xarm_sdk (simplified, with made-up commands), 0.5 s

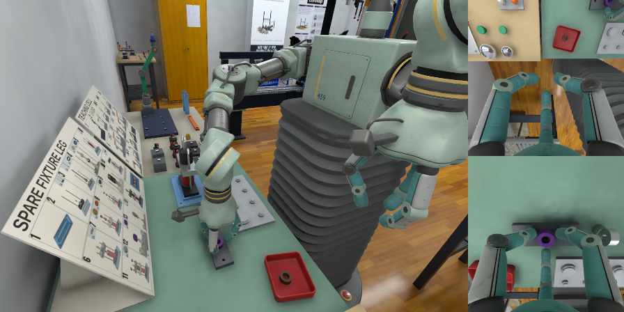R 506 133 30, 0 0 -100, -51 -86 0, 37, tips 0 -27 146, 23 13 147, -23 13 146. L 338 356 290, 0 0 -100, 49 -87 0, 29, tips 0 23 146, 20 -11 146, -20 -11 146. Base. Camera 630 490 505, -35 -79 -51, -92 38 4
right.set_servo_cartesian([506.0, 132.6, 29.6, 179.9, 0.1, -30.7])
right.set_gripper_position(224)
right.move_thumb(0.0, -27.0, 146.4)
right.move_index(22.9, 13.2, 146.7)
right.move_middle(-23.2, 13.4, 146.2)
left.set_servo_cartesian([338.5, 355.7, 290.2, -179.9, 0.3, 29.5])
left.set_gripper_position(176)
left.move_thumb(0.0, 22.9, 146.4)
left.move_index(19.6, -11.4, 146.1)
left.move_middle(-19.7, -11.0, 146.4)
base.move(0.0, 0.0, 0.0)

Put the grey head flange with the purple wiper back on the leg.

right.set_servo_cartesian([505.5, 132.9, 28.2, 179.9, 0.1, -30.7])
right.set_gripper_position(162)
right.move_thumb(0.0, -22.1, 146.4)
right.move_index(18.0, 10.2, 146.7)
right.move_middle(-19.2, 11.4, 146.2)
left.set_servo_cartesian([338.6, 355.7, 290.2, -179.9, 0.3, 29.5])
left.set_gripper_position(175)
left.move_thumb(0.0, 22.3, 146.4)
left.move_index(19.7, -11.5, 146.0)
left.move_middle(-19.8, -10.8, 146.3)
base.move(0.0, -0.1, 0.0)
